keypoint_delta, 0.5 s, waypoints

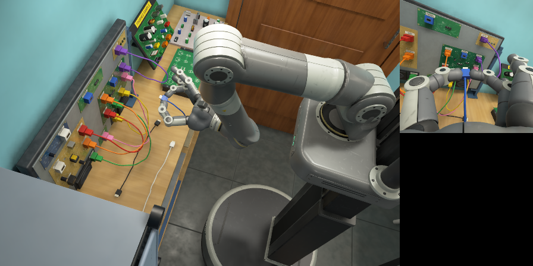R -20 830 687, -91 -2 41, 40 -27 88, 12, tips 0 -20 157, 30 93 177, 0 15 160, -30 93 177. Base. Camera 1946, 10 83 56, 99 -11 0

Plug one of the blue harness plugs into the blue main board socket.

R449519481499514491487529473t500513492i500501499m500479488r500500500 B500500500
